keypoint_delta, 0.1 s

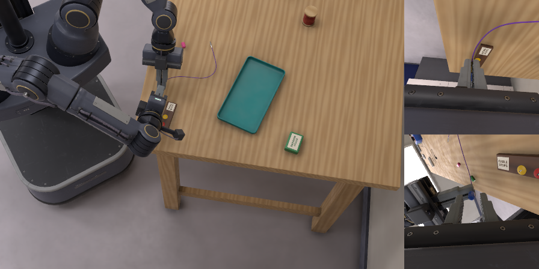R -107 1545 786, 12 50 86, -31 84 -45, 28. L -101 1562 827, -7 87 -49, 99 0 -13, 3. Camera 2438, 1 92 39, 100 -1 0

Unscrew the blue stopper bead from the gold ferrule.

R502506513498504498501497502 L500500500496500500505500499
